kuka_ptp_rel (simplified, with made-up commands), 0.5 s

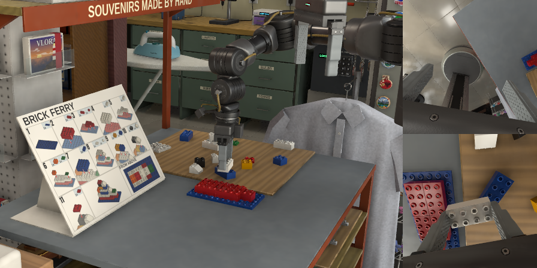R joints 87 69 -105 101 -73 -4 -25, 431 -503 70, 0 0 -100, -55 -84 0, 62. L joints 155 -7 -136 95 -25 60 -159, 457 5 447, 0 0 -100, 0 -100 0, 110. Torso joints 777. Base. Camera 992 965 639, -30 -91 -30, -95 30 3

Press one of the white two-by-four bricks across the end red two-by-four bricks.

R: PTP_REL {A1 -1.05, A2 -10.94, A3 0.37, A4 -10.97, A5 0.72, A6 2.01, A7 9.23}
R: GRIP(50.3)
L: PTP_REL {A1 0.00, A2 -0.03, A3 0.16, A4 0.22, A5 -0.01, A6 -0.24, A7 0.19}
SET_torso({t1 1.4})
